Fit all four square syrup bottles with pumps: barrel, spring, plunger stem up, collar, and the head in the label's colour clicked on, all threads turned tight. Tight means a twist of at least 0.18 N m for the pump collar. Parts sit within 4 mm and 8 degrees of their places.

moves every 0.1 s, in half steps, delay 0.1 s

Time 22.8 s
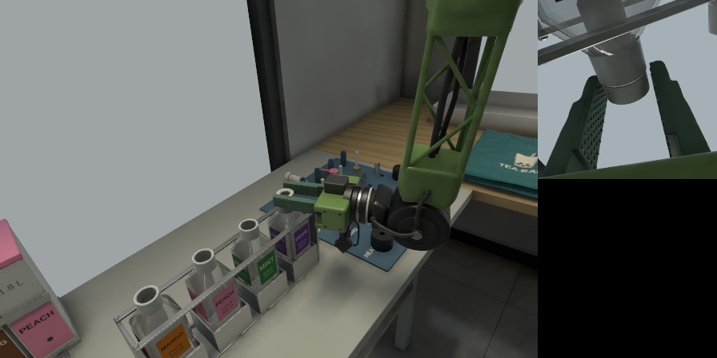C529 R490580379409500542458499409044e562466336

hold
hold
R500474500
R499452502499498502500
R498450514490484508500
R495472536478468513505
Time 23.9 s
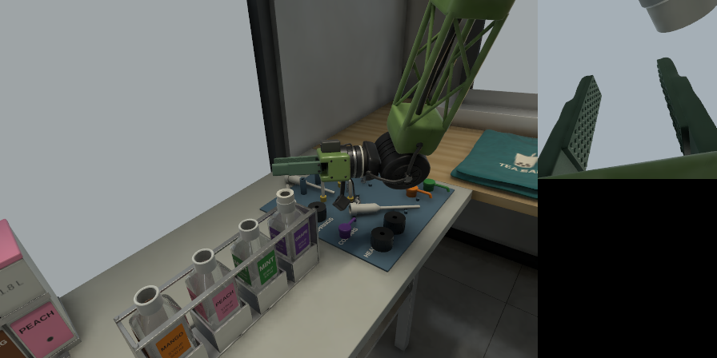C529 R489572392400497499501469405050e576468347

R504530563468446479500
R506534566471448468500
R507538568476452459500
R508540570482460450500
R509544575489468441500
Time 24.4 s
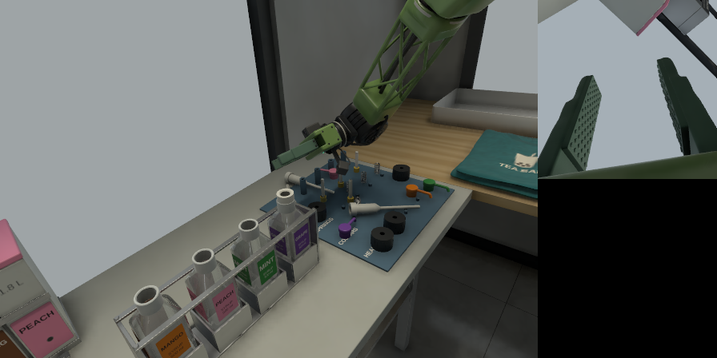C529 R490581410414517453529440425050e579485366

R510546579494476434500
R512550582502484430500
R510548581508492430500
R509546583516502432500
R511548585522512433500
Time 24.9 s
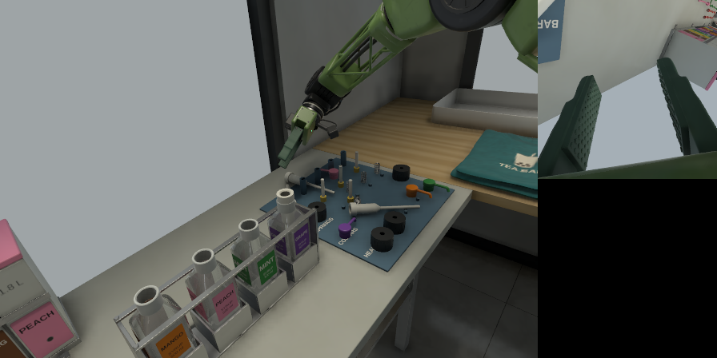C529 R493593431447561441500430428050e573502375

R511544585529518437500
R509542585534524441500
R509542583537530446500
R510538581540532450500
R507536576542534459500
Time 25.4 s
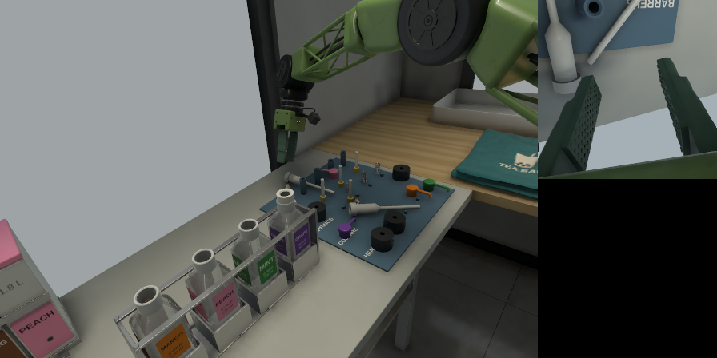C529 R496604455480594471453465419050e564512376

R506530566540530467500
R506518549533524478500
R501514529522516485500
R501506511
hold
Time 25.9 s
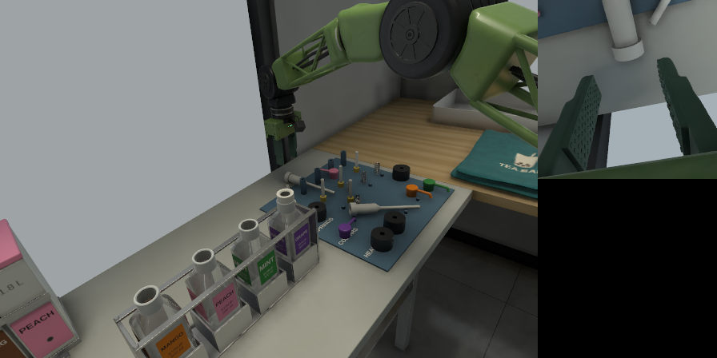C529 R497610468500600500431500427050e557515374

hold
R499500498
hold
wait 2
R499502498
hold
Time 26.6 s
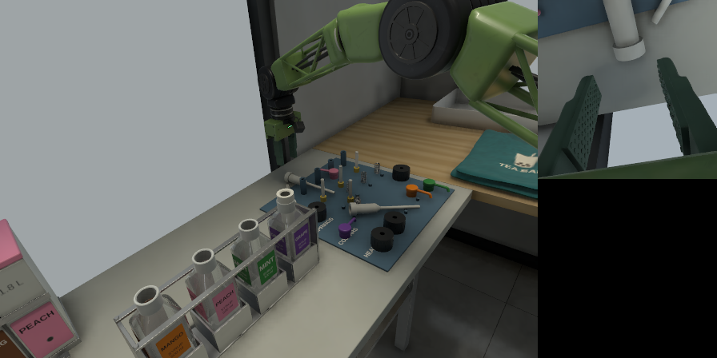C529 R497610468500600500432500427050e556515374

R500500500
hold
R500502500
R499520498
R499544496500502500500
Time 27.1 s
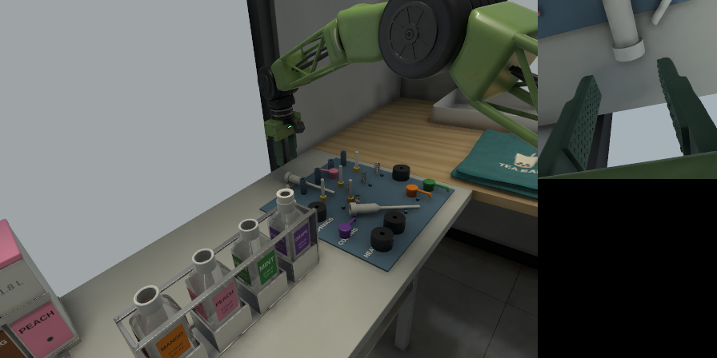C529 R497611468500600500432500427050e556515374

R499560498
R499562498
R500554500
R500544500
R500526500
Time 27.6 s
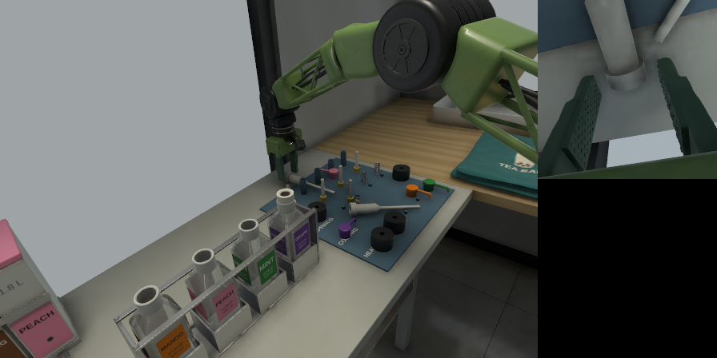C529 R497624467500600500431500428050e555521375

hold
hold
R500500500500500500477
hold
hold
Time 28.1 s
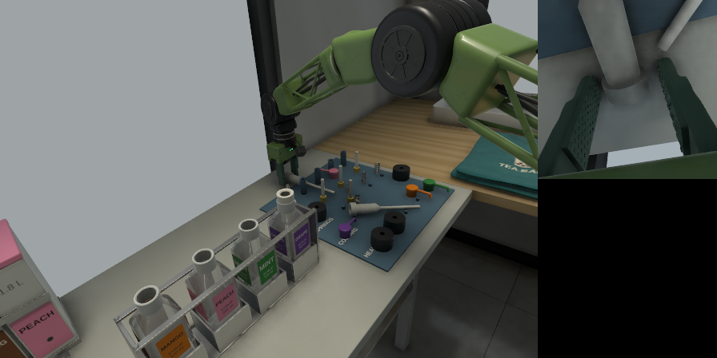C529 R497628467500600500431500428049e554522376

hold
hold
hold
R500500500500500500493
R500500500500500500504
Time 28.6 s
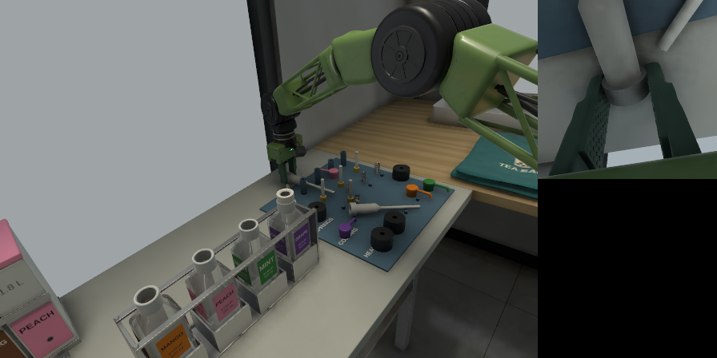C529 R497628467500600500431500428032e554522376

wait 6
R499498502
hold
hold
hold
R501474498
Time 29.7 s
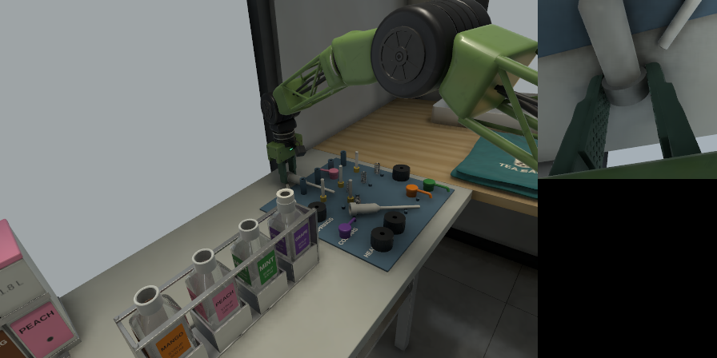C529 R497628468500600500431500428032e554522376

R500446492497496505500
R496422466482484520500
R495414441470470536500
R493408424466466549500
R492402413468466558500
